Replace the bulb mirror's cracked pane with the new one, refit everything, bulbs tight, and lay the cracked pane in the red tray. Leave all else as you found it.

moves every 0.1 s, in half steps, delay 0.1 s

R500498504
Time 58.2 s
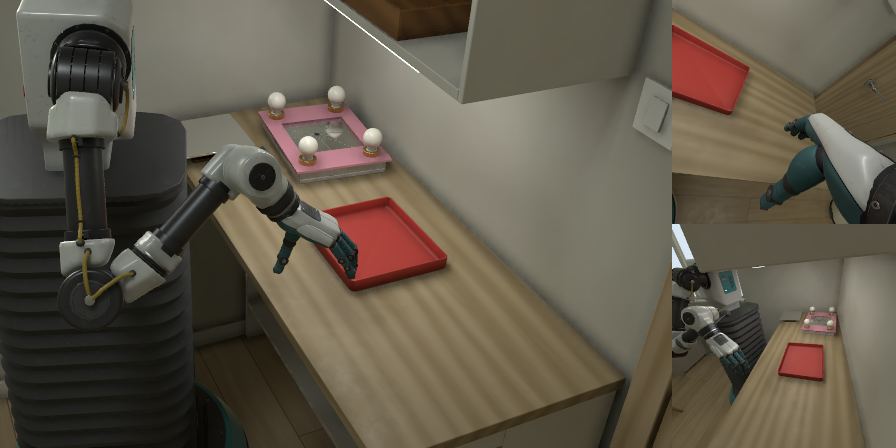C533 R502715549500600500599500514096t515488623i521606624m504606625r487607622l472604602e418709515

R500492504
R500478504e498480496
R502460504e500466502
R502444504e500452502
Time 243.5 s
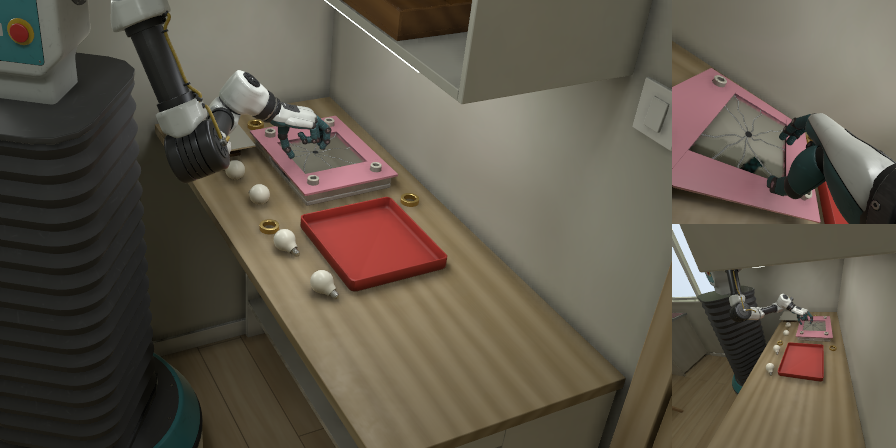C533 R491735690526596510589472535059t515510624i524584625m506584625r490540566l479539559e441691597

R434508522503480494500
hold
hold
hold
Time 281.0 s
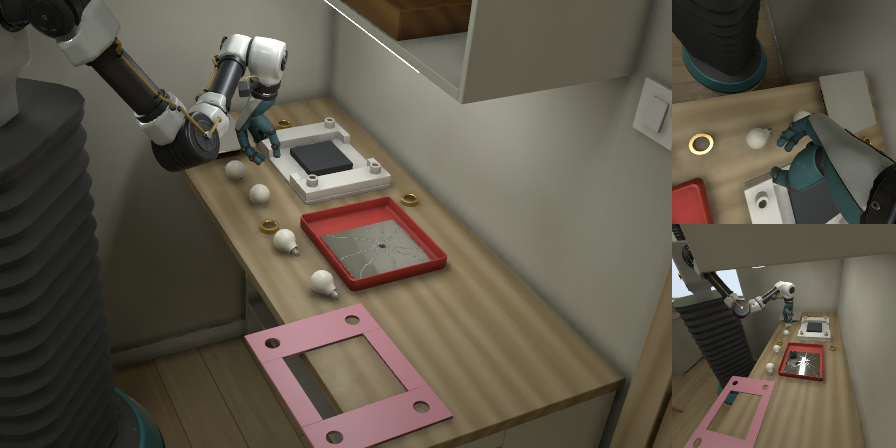C533 R468729675547587483419550530031t515524624i523570626m506570625r490540566l479539560e437687607

B480524575
B482522570
B484520562
B487516552
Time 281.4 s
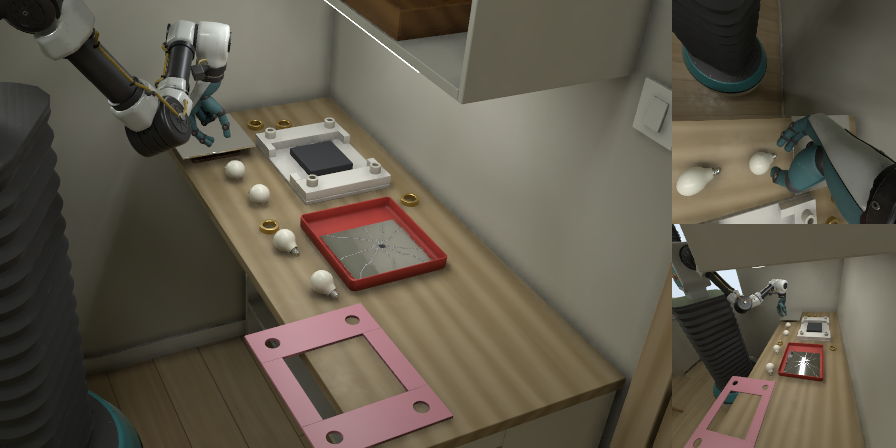C533 R439729691550586493414550513031t515524624i523570626m506570625r490540566l479539560e423687618

B490512538
B494507523
B498503509
hold
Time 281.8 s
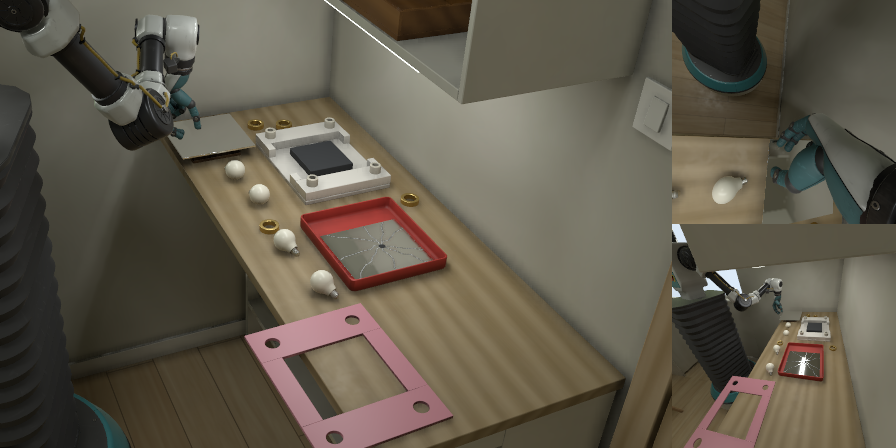C533 R428729695550586497414550506031t515524624i523570626m506570625r490540566l479539560e418687622

hold
hold
hold
hold
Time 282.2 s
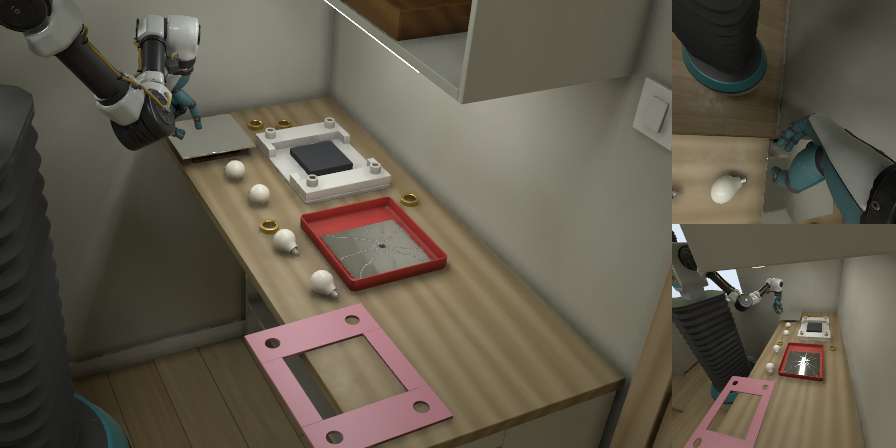C533 R428729696550587497414550506031t515524624i523570626m506570625r490540566l479539560e418687622

hold
hold
hold
R470512525501472486500
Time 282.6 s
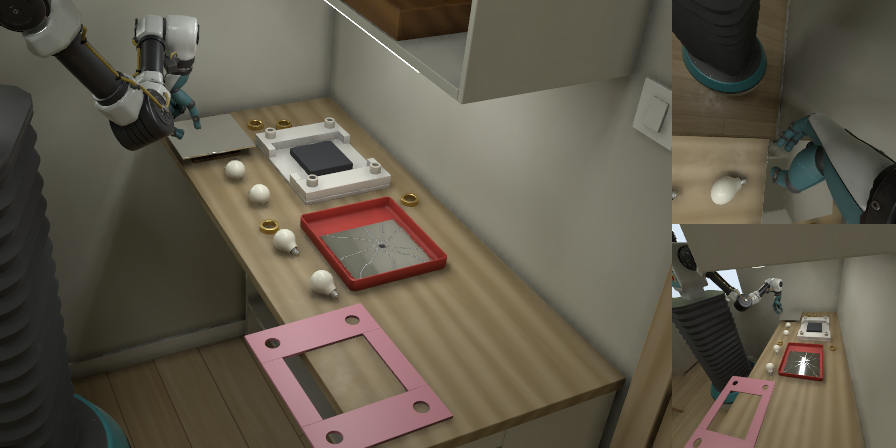C533 R428729696550587497414550506031t515524624i523570626m506570625r490540566l479539560e418687622

R437528551503446472500
R409538568503426464500
R411534568507424463500
R440522547507446472500
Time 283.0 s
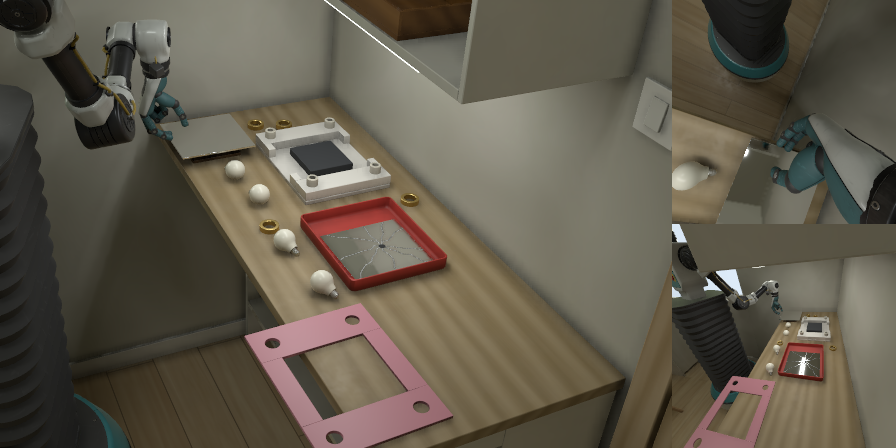C533 R415736707562575522429566475031t515524624i523570626m506570625r490540566l479539560e391693630

R472508522
R496498504502494496500
hold
hold
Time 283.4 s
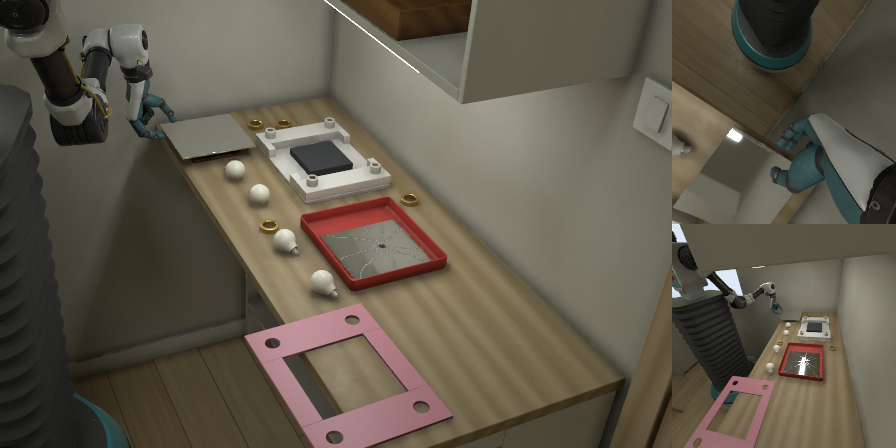C533 R412737711563571531436571469031t515524624i523570626m506570625r490540566l479539560e386694630

R500516500502500496500t500502500i500498499
R504534500505500490500t501506499i500496499m500498500r500500498l500500498
R508548501505500488500t500502500i500498500m500499500r500500499l500500499
R510544503505498488500t501507498i500496499m500496499r500500498l500500499
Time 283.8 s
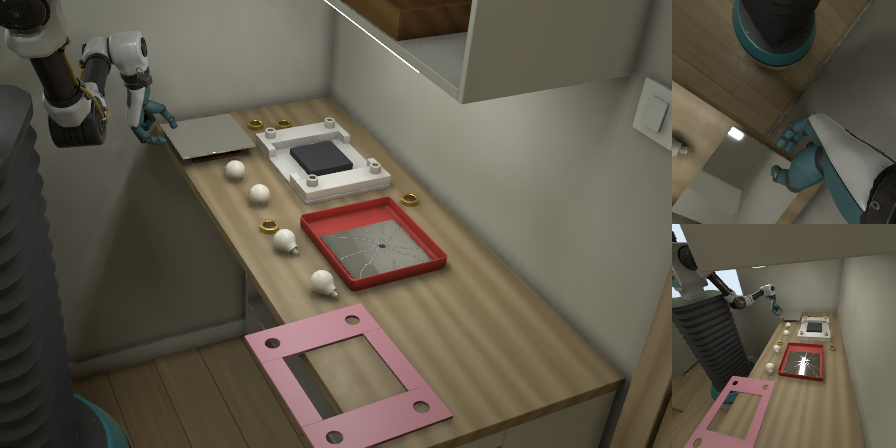C533 R413743711567567533440574471025t515527624i523567625m506569625r490540565l479539558e385695629

R515528507t500498500i500501500m500501500r500500501l500500501
R523510510t500498501m500500501
R529496515
R527494512t500502501i500497501m500496501
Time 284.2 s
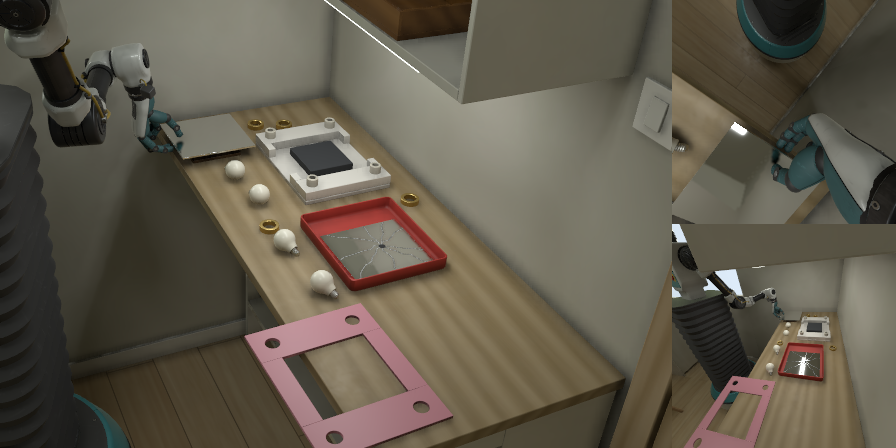C533 R418747713568565534442576471027t515526624i523568625m506569626r490540566l478539559e386694631

R515486507500500504500t500504500m500495500
R504476500497500508500t500505500i500496500m500494499
R494476495t500505500i500495500m500494500
R492480495498500504500t500502499i500497499m500499499
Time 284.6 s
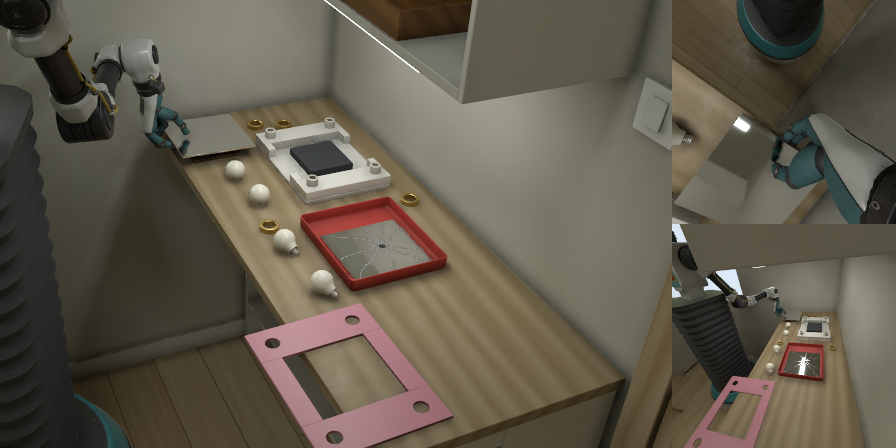C533 R419744714566567533439574470017t515531624i523564626m506563625r490540566l478539559e389693632

R492488495t501509497i499494498m500496498r500500498l501500499
R494488497t502518493i499491496m500493495r500500497l501500497
R496490498t502523490i498488496m500489495
Rt502517493i499491497r500500497l501500497
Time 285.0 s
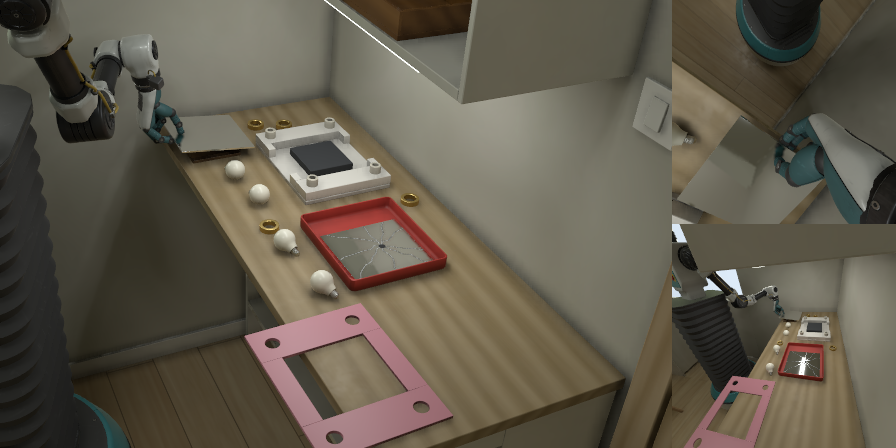C533 R419742714566568533439573470001t516541621i523558623m506558623r490540563l479539557e388693632

Ri499490497m499491497r500500497l500500498
Rt501515494m499491496l500500498
Ri498489496m499490496r500500497l500500498
Rt502517493i498489496m500490496l500501498
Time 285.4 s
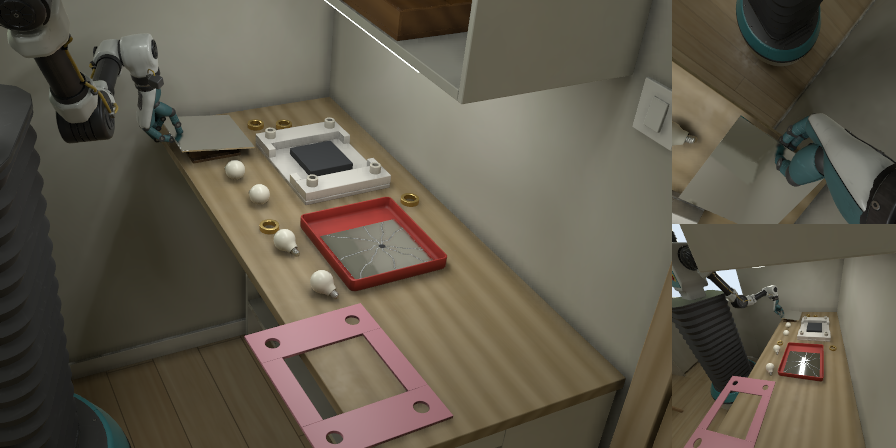C533 R419742714566568533439573470000t516542621i523557624m506557623r491540560l479539555e388693632

Rr500500497l500501498
hold
Rt502518492i498488495m499489495r499501498l500501498
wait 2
R498490498505500492500i498488496r500502499l500501499
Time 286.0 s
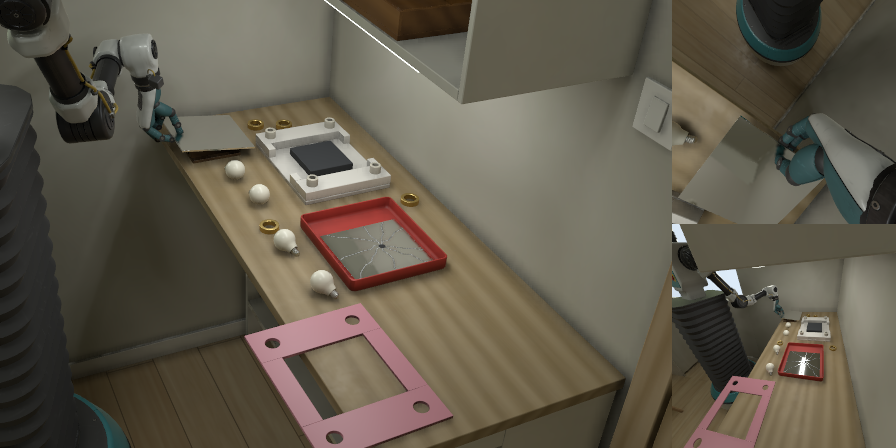C533 R419742714566568533439574470000t516542621i523556624m506556624r490541557l478541551e388693632

R498484498510500483500
R498482500512500477500
R500480500512500475500t502520492m499489495r500501499
R502480500512500475500
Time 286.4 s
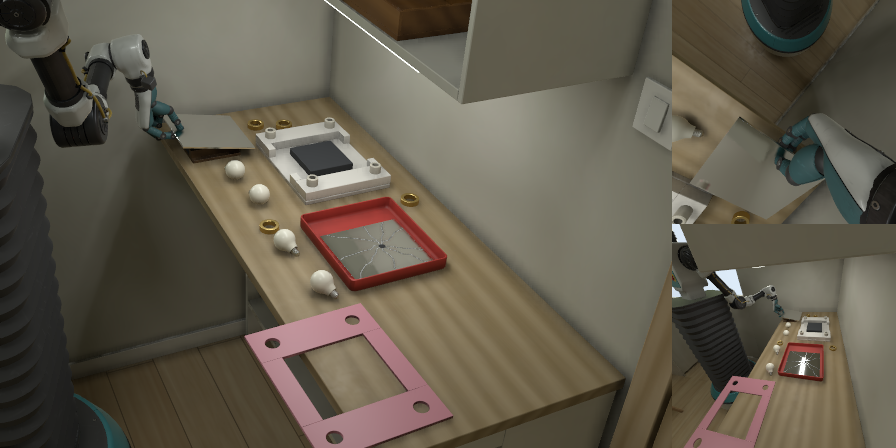C533 R419739714574556537449583475000t516541622i523555624m506555623r490542556l478542551e385695629

R502478500510500475500
R502472500510500479500t502522490i498488495
R502460500510500483500
R506438501507500487500
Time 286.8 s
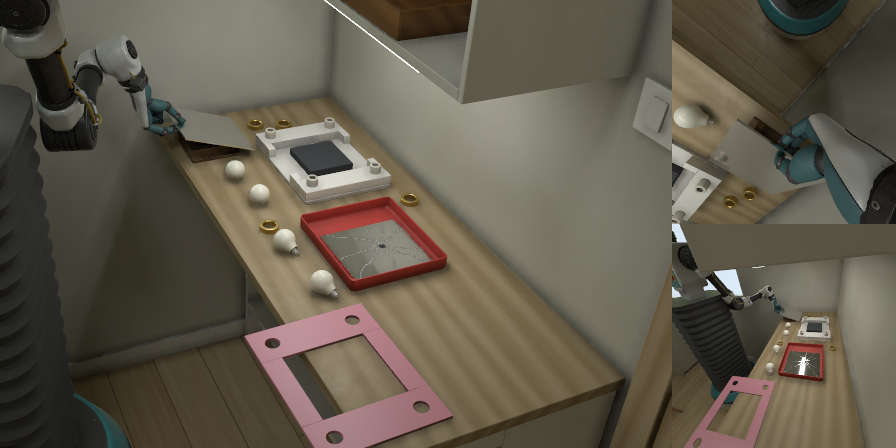C533 R420734715581543540462590481000t516540623i524554624m506554623r490543556l478542551e381696626

R508420503
R508408503503500494500t502524489i497490496
R508412503
R504440500502502496500
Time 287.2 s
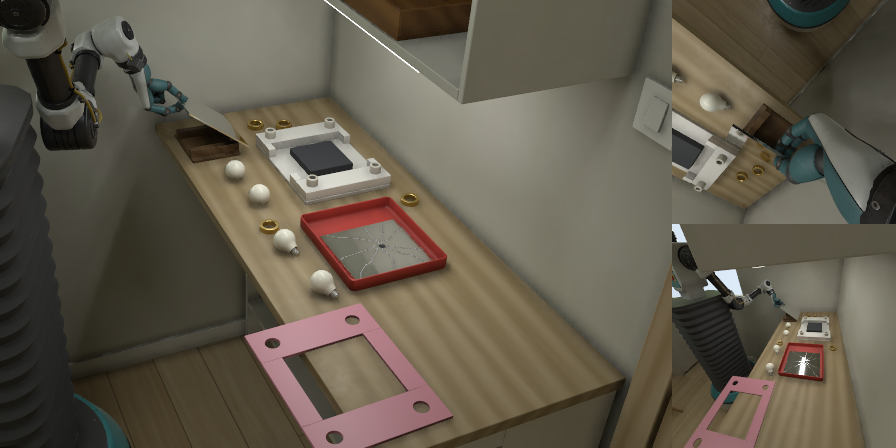C533 R422719715583538541465592483000t516539623i523553624m506553623r490543556l478542551e382695628

R502472500
hold
Rt503525488m500492497
hold
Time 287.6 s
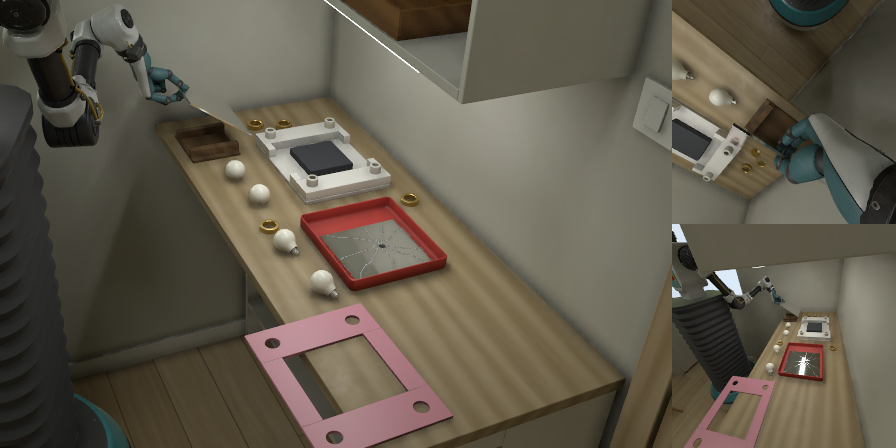C533 R422716716583538541466593484000t516539623i523553624m506553623r490543556l478542551e382695629

hold
hold
R498494498
hold
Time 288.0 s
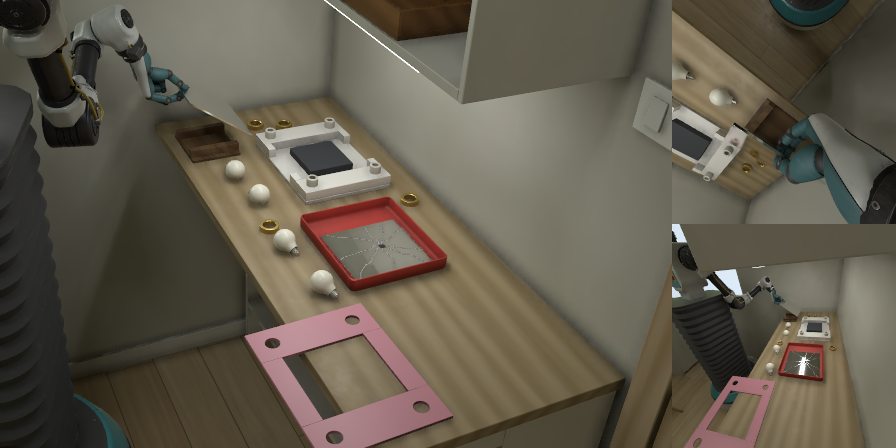C533 R422716716583538541466593484000t516539623i523553624m507554623r490543556l478542551e382695629

hold
R513476493
R531458489
R562460480500498498500
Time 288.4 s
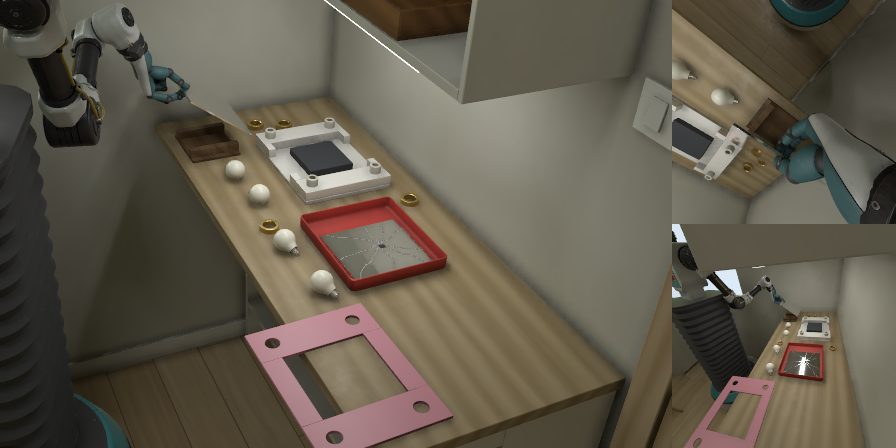C533 R425712715583538541466593484000t516539623i523553624m507553623r490543556l478542551e384694630

R587480472
R605494467t503526487
R605498467502498500500
R605498467
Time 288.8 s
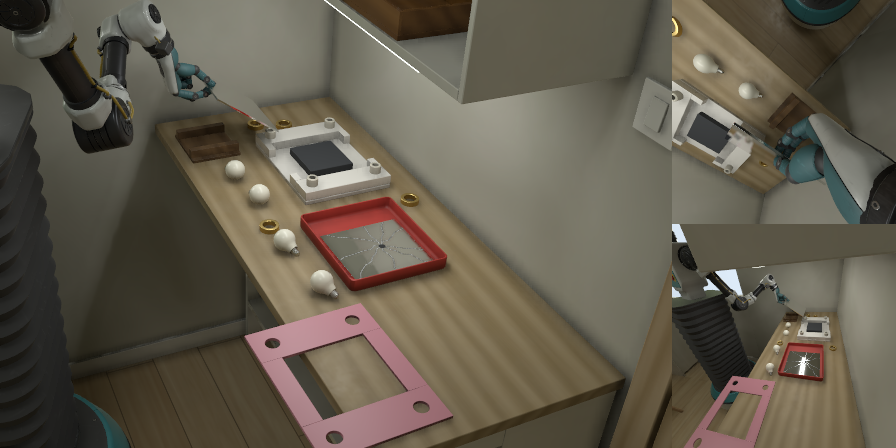C533 R444710710583537542466593483000t517540623i523553624m507553623r490543556l478542551e404693624

R604498465
R603496467
R605496467500498500500
R605496467
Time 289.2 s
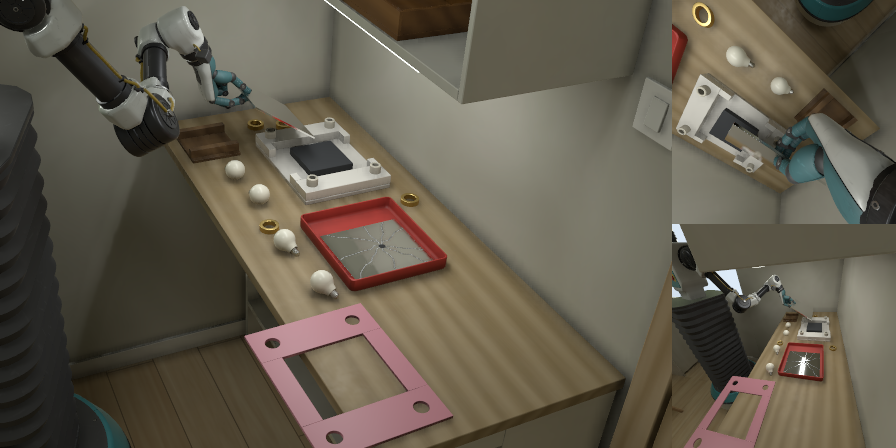C533 R464711704582538543466593484000t517540623i523553624m507554623r490543556l478542551e426685615

R608496466
R606498465500498498500
R599496469
R566496480
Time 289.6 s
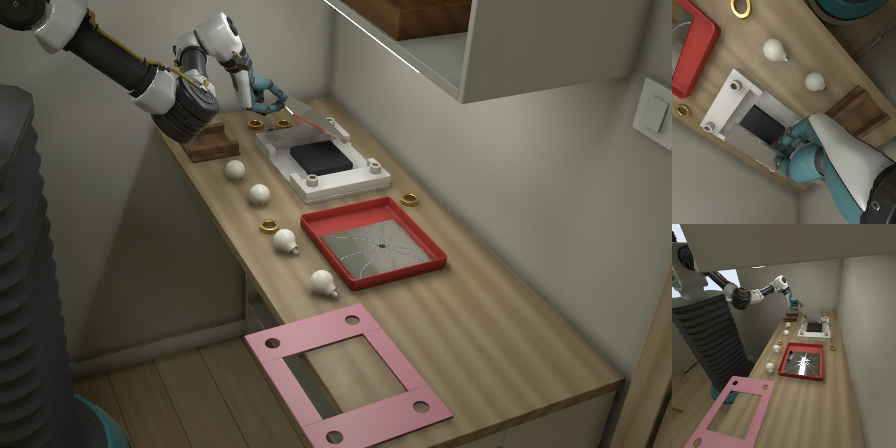C533 R485711698582537544467593483000t517540623i523553624m507554623r490543556l478542551e444670606

R527494492
hold
hold
hold
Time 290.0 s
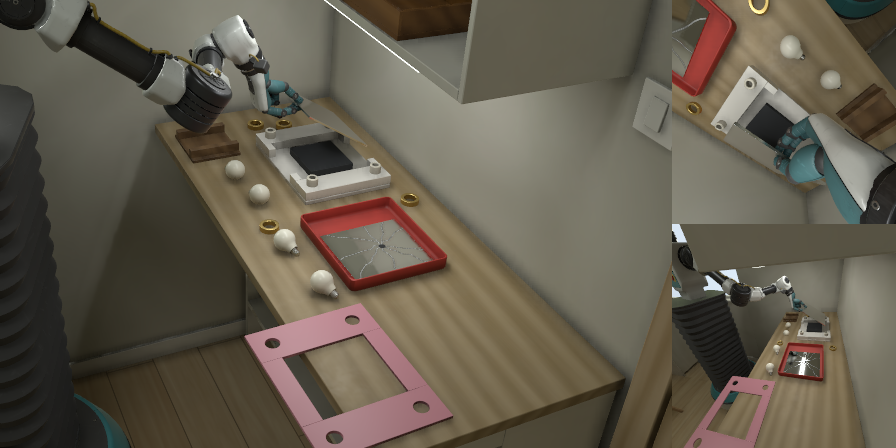C533 R489711697582537544467593483000t517540623i523553624m507554623r490543556l478542551e446667606

hold
R496518498500500502500
R492538495
R488554495500498502500t503527487i498491497m499493497
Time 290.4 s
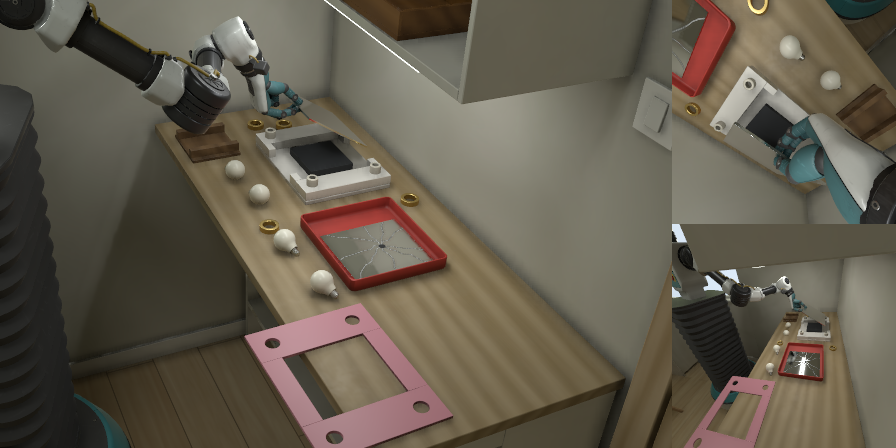C533 R489715697581538544466592483000t517540623i523553624m507554623r490543556l478542551e444669606

R488552497
R490552495498498502500
R490550495
R490552495
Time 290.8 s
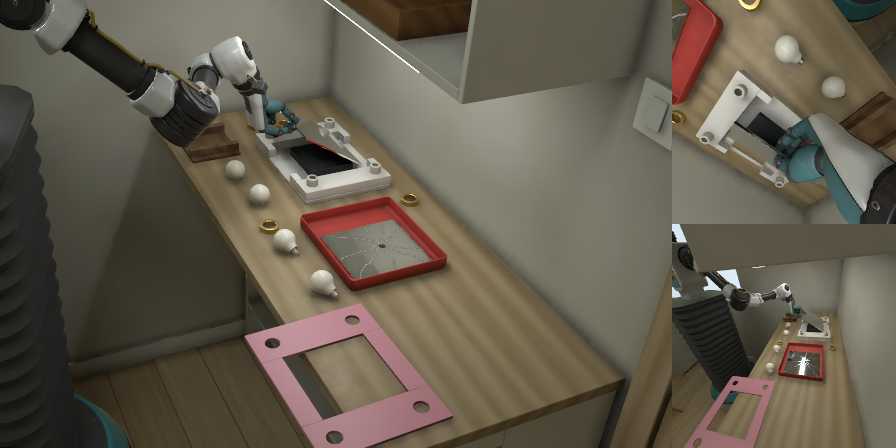C533 R487725696580540544465592481000t517540623i524554625m507554624r490543556l478542551e438676606

R490548495500500502500t503526487i498489495
R494538495
R499526494498500504500
R501518494498500504500
